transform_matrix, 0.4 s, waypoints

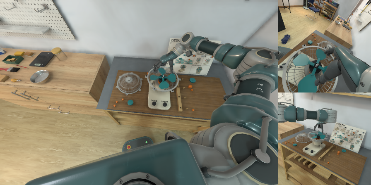R 522 -295 225, -22 6 -97, 28 96 -1, 96, tips 16 -11 123, 24 105 124, 6 106 125, -10 40 66, -21 39 60. Base. Head -14 60. Camera 118 -21 724, 48 -11 -87, -23 -97 0
matrix: -0.935 0.279 -0.217 0.522 0.273 0.960 0.057 -0.295 0.225 -0.006 -0.974 0.225; gripper: 0.096; thumb: 0.016 -0.011 0.123; index: 0.024 0.105 0.124; middle: 0.006 0.106 0.125; ring: -0.010 0.040 0.066; little: -0.021 0.039 0.060
base: 0.000 0.000 0.000
head: -0.236 1.052

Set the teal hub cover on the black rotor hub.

matrix: -0.881 0.435 -0.188 0.521 0.426 0.900 0.088 -0.321 0.207 -0.002 -0.978 0.234; gripper: 0.072; thumb: 0.015 0.003 0.125; index: 0.024 0.089 0.126; middle: 0.006 0.092 0.125; ring: -0.010 0.041 0.065
